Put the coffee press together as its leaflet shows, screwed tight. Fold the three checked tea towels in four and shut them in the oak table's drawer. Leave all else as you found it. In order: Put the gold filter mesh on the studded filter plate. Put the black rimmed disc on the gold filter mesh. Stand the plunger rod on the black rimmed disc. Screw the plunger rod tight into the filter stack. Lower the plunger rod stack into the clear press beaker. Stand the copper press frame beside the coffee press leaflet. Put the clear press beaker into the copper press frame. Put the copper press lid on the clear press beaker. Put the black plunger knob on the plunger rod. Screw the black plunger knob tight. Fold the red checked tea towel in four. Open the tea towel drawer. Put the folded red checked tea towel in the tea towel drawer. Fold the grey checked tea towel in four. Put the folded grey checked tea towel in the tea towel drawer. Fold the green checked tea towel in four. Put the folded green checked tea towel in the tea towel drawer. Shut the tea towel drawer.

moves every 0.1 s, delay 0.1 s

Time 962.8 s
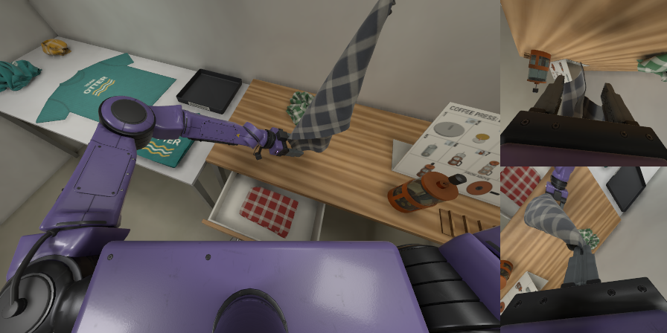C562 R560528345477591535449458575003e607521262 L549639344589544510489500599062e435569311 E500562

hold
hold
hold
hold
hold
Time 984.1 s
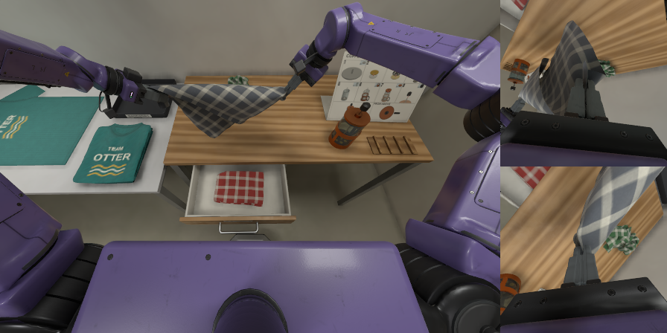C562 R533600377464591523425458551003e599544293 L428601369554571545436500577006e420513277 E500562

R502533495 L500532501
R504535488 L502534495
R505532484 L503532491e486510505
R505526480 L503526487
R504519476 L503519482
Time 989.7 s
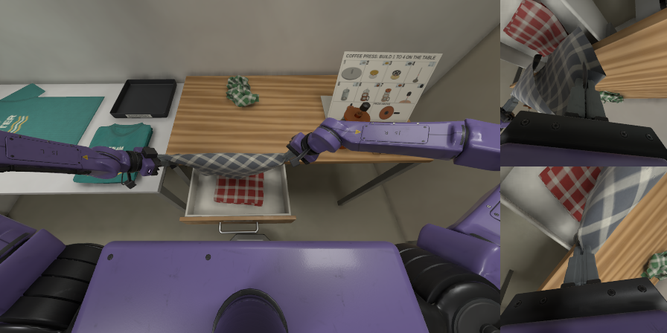C562 R534640332465591523425458550003e619555279 L428641330554571546436500577006e390527269 E500562

hold
hold
hold
hold
hold
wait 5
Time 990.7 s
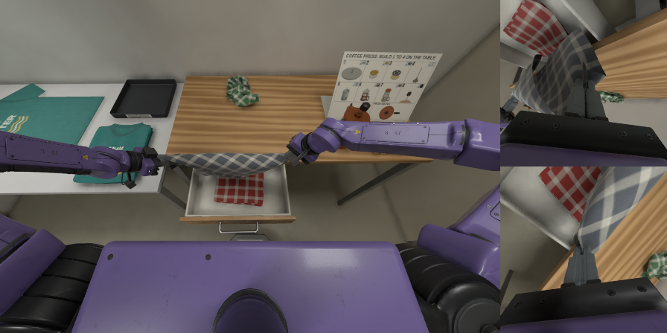C562 R534640332465591523425458550003e619555279 L428641330554571546436500577006e390527269 E500562

hold
hold
hold
hold
hold
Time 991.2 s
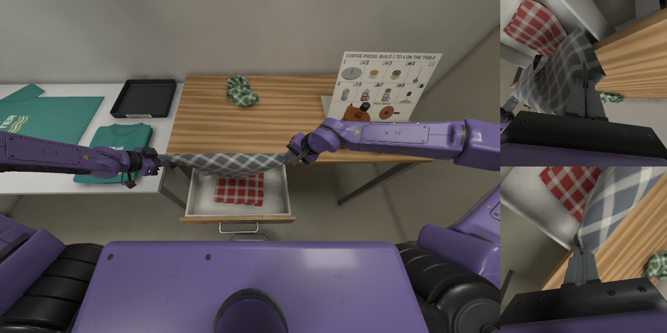C562 R534640332465591523425458550003e619555279 L428641330554571546436500577006e390527269 E500562

hold
hold
hold
hold
hold
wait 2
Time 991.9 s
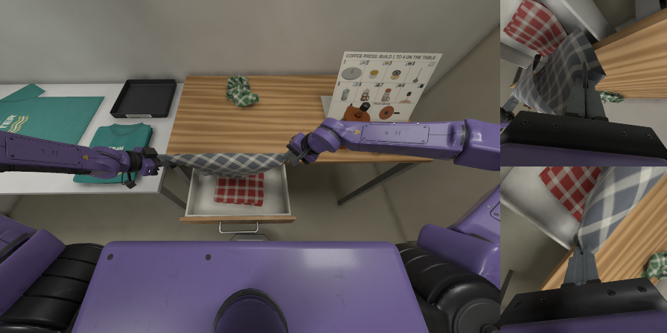C562 R534640332465591523425458550003e619555279 L428641330554571546436500577006e390527269 E500562

hold
hold
hold
hold
hold
hold
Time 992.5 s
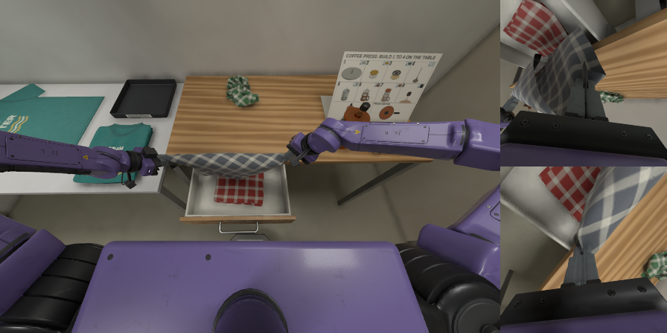C562 R534640332465591523425458550003e619555279 L428641330554571546436500577006e390527269 E500562

R500503501 L499503500
R500507502 L499506501
R501512505 L498512503
R501517507 L498517505
R501520512 L497521508500499499500
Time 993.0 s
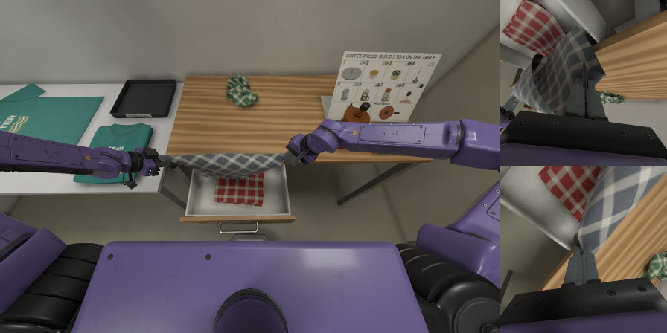C562 R534642333465591523425458550003e618556281 L428643331554571545436500577006e389528270 E500562

R500522514501500501500 L497521511
R500520519504500504500 L497519514
R500518522508501507500 L497517518
R501515526511501509500 L498514522e502515517
R501512528512501510500 L499512526e506513520
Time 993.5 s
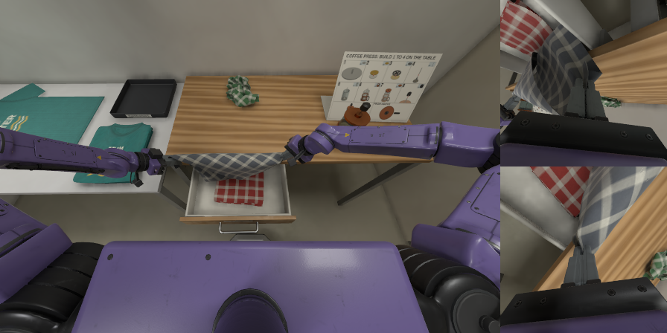C562 R534650341461588528427452548003e616560284 L427651337554570546435501576006e386537275 E500562

R501510531512501511500 L499510528e509512521
R500508532512501511500 L499509529e513510522
R500507532509501509500 L499508529e514509521
R501505531507501506500 L499506528e514509519
R501504531 L499505528e513509518
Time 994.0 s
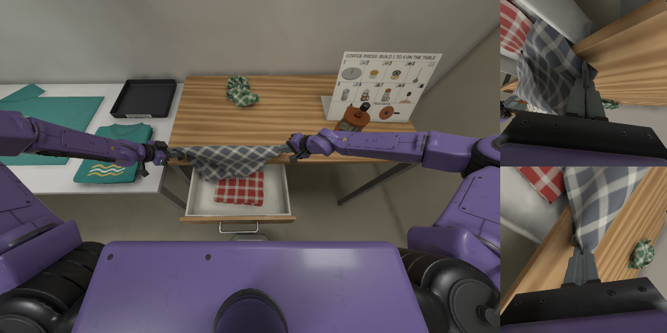C562 R534655354450576541435435540003e617568285 L427655349554570546435500576006e391542284 E500562

R502504531 L499505527e514509517
R501504531 L499505527e514509517
R501505531 L500505527e514510516
R500504531 L500504527e515510516
R501504531 L500504527e514512515
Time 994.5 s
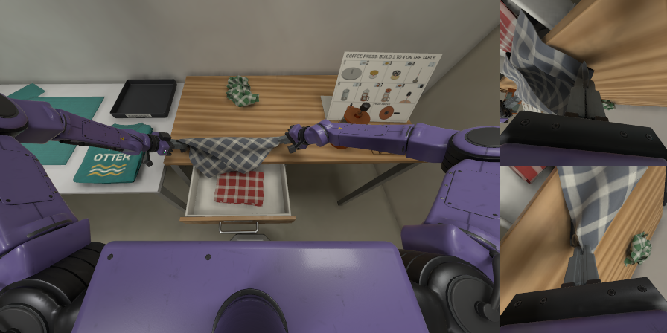C562 R534656367449574543437433539003e611570291 L427657361554571546435501576006e397546292 E500562

R500502531 L500503526e514511514
R500502530 L500502525500500500500e514511513
R499502528 L500502523e512510511
R500502524 L500501520
R500501518 L500501515
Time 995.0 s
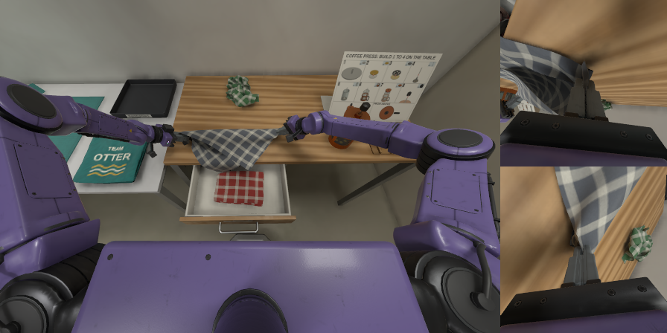C562 R534657380448574543437434539003e606576295 L427658372554571545435501576006e404550298 E500562

R501501512 L500501510
R501500506
hold
R500500501
hold
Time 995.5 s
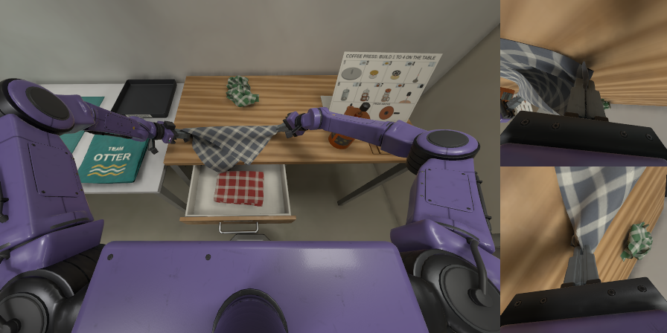C562 R534657384449574543437433539003e603579297 L427658375554571545435501576006e406553301 E500562

hold
hold
hold
hold
hold
hold
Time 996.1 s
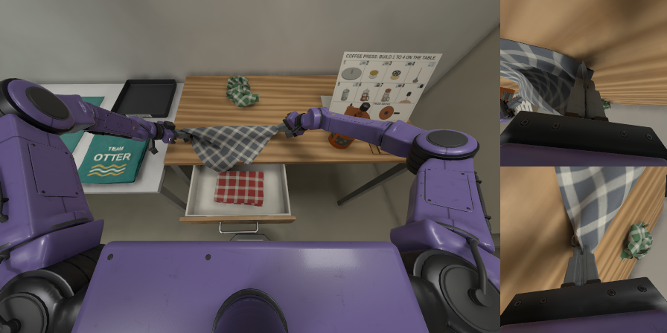C562 R534657384449574543437433539003e603579297 L427658375554571545435501576006e406553301 E500562

hold
hold
hold
hold
hold
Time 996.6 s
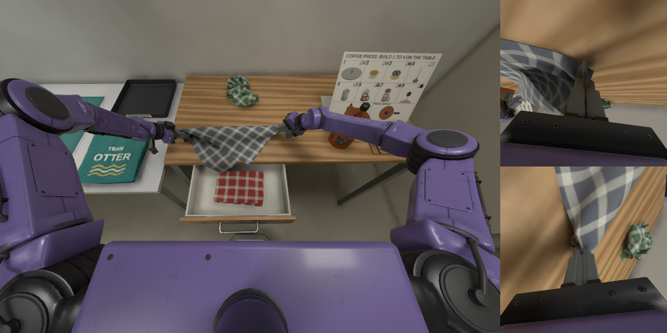C562 R534657384449574543437433539003e603579297 L427658375554571546435501576006e406553300 E500562

hold
hold
hold
hold
hold
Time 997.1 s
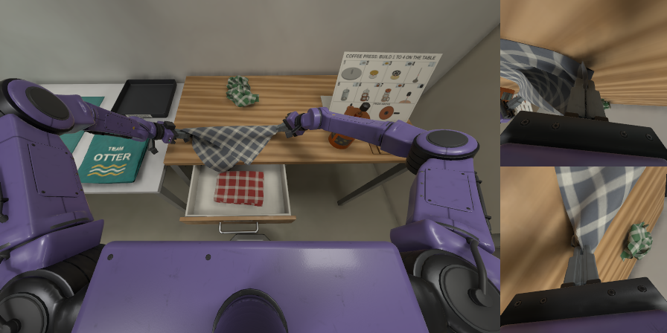C562 R534657384449574543437433539003e603579297 L427658375554571546435501576006e406553300 E500562

hold
hold
hold
hold
hold
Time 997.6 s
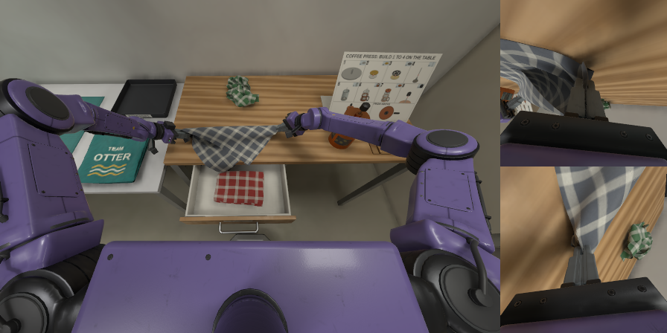C562 R534657384449574543437433539003e603579297 L427658375554571545435501576006e406553301 E500562

hold
hold
hold
hold
hold
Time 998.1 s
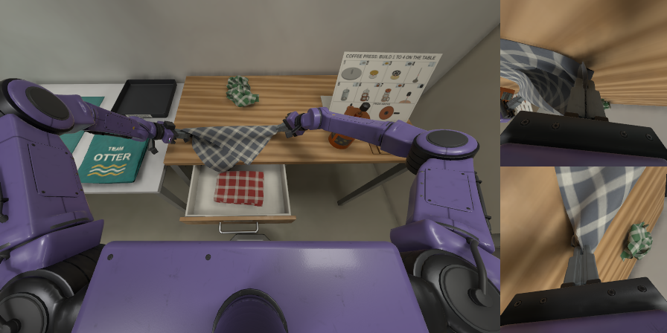C562 R534657384449574543437433539003e603579297 L427658375554571545435501576006e406553301 E500562

hold
hold
hold
hold
hold
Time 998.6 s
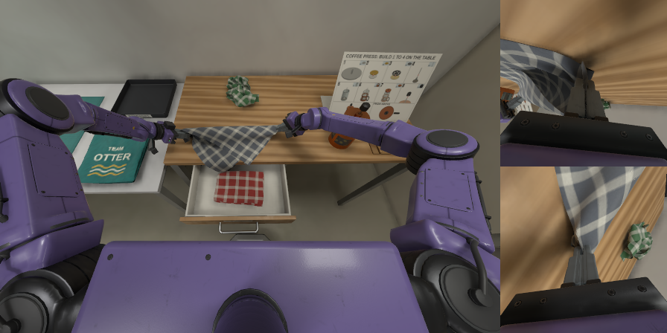C562 R534657384449574543437433539003e603579297 L427658375554571546435501576006e406553300 E500562

hold
hold
hold
hold
hold
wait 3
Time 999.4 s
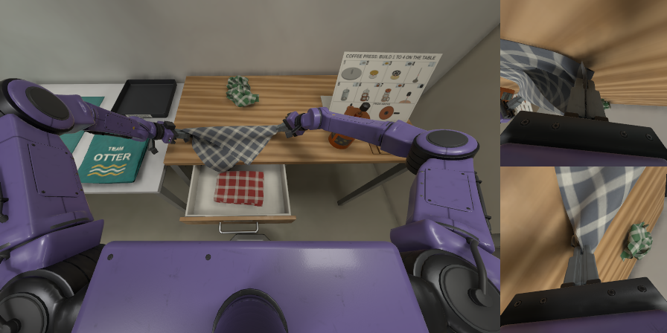C562 R534657384449574543437433539003e603579297 L427658375554571546435500576006e406553300 E500562

hold
hold
hold
hold
hold
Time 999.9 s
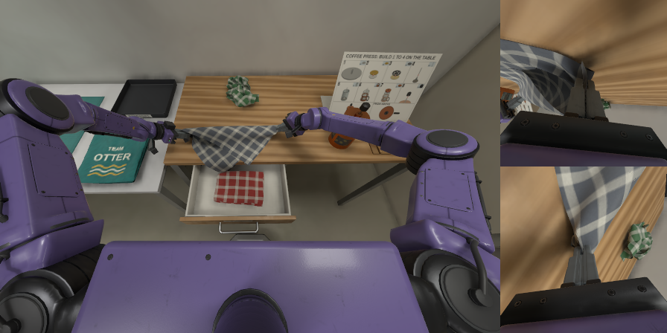C562 R534657384449574543437433539003e603579297 L427658375554571546435501576006e406553300 E500562

hold
hold
hold
hold
hold
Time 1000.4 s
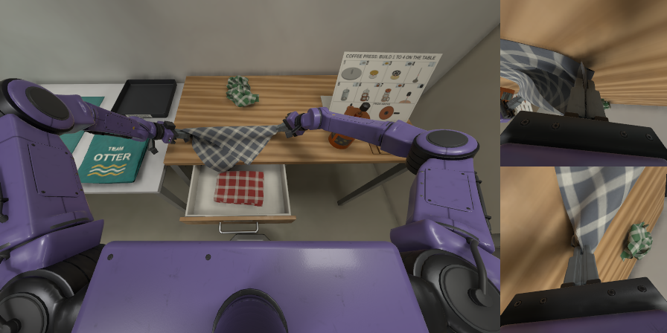C562 R534657384449574543437433539003e603579297 L427658375554571546435501576006e406553300 E500562

hold
hold
hold
hold
hold
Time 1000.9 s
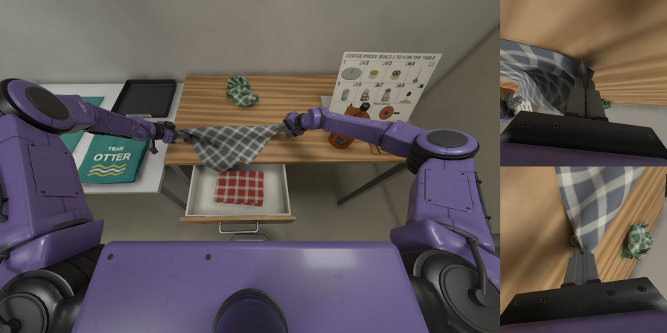C562 R534657384449574543437433539003e603579297 L427658375554571546435501576006e406553300 E500562

hold
hold
hold
R501501502 L500500503501499500500
R501501505501500500500 L500500508501497500500
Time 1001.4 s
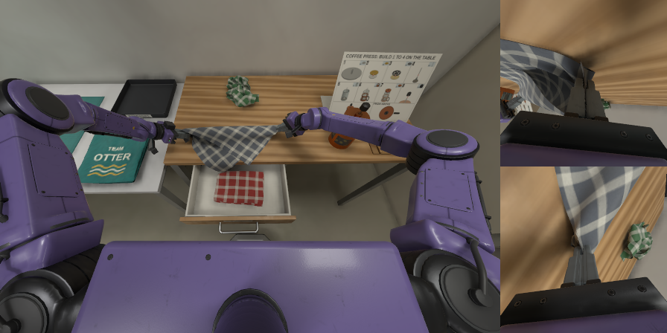C562 R534657384449574543437433539003e603579297 L427658375554571546435501576006e406553300 E500562

R502501511502501499500 L501500516501494499500
R503501516504501498500 L503501522501491499500
R505501521505502497500 L504501529502488499500
R505501523505502497500 L504501533503487499500
R505500525505503497500 L504500536503486498500
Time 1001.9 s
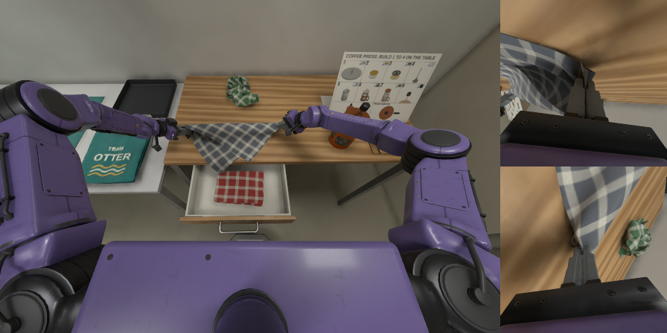C562 R535657389450574546436433538003e601580298 L428658382550570551429500570006e408555302 E500562

R506500526506503497500 L504500536503485498500
R505500526506503497500 L504500536503485498500e510515507
R506501526506502497500 L504500535503485499500e509516507
R505501523505502497500 L503500533502486499500e509516506
R504501521504502497500 L503500530502488499500e511515506
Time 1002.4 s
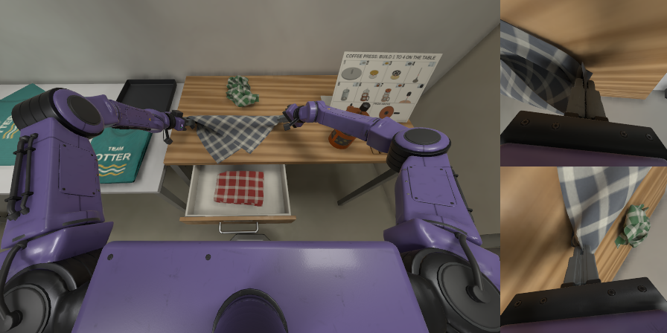C562 R537657400455572553434433535003e594583302 L430658398540566563416500554006e413561305 E500562

R503500516504502498500 L502501523502491499500
R502501511 L501500516502494499500
R502501505502501499500 L500500508501496500500
hold
hold
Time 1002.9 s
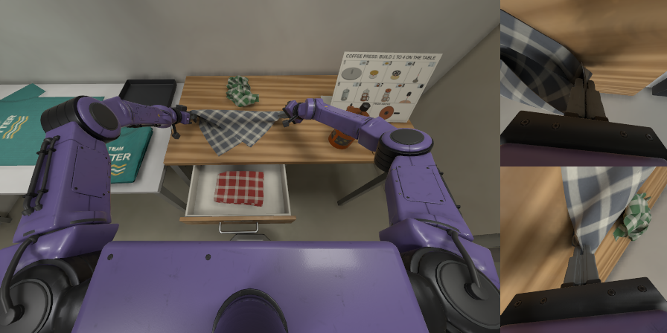C562 R539657406459571557433434533003e590585303 L431658407533564570409500542006e417566307 E500562

hold
R500501500
hold
hold
hold
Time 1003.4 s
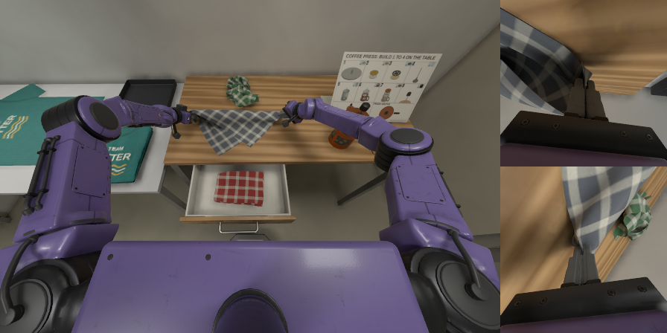C562 R539657407459571558433434533003e590585303 L431658407532564570409500542006e417566307 E500562

hold
R500501500500500500540
R500501500500500500540
R500501500500500500536
hold
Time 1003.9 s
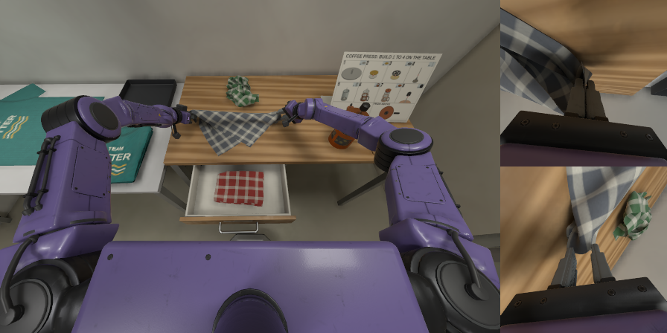C562 R539657407459571558433434533042e589585303 L431658407532564570409500542006e417566307 E500562

R502498498
R504493495
R508485491
R510478486
R510474483498501500500
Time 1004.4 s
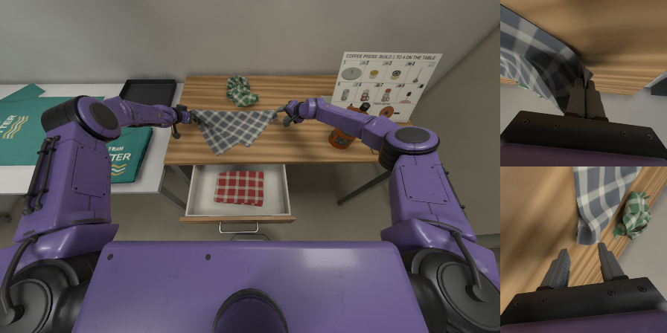C562 R540655405459571558433434533047e592582303 L431658407532564570409500542006e417566307 E500562

R506475481493505500500
R503477480489508500500e507464497
R501480480486510500500e501464499
R500482479486511500500
R500483478485511500500
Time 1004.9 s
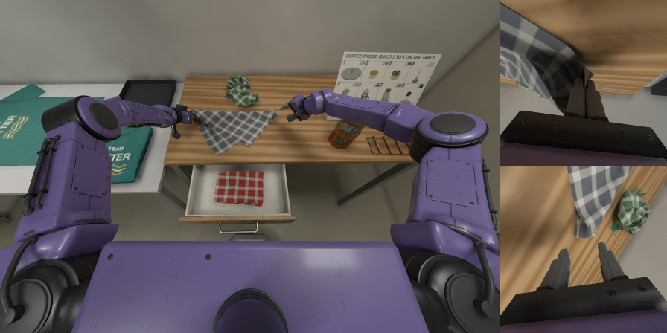C562 R543645398463576554436437544047e598569300 L431658407532564570409500542006e417566307 E500562

R499484477485512500500
R498487477485511500500
R496490479487510500500
R496494483490508500500
R497497489493505500500
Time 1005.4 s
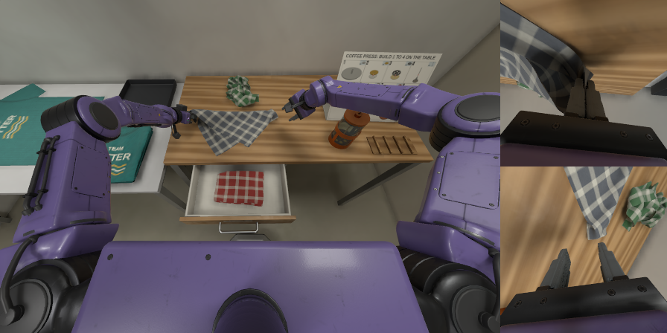C562 R542638388471586542445449566047e598558299 L431658407532564570409500542006e417566308 E500562

R499499494496503500500
hold
hold
hold
hold
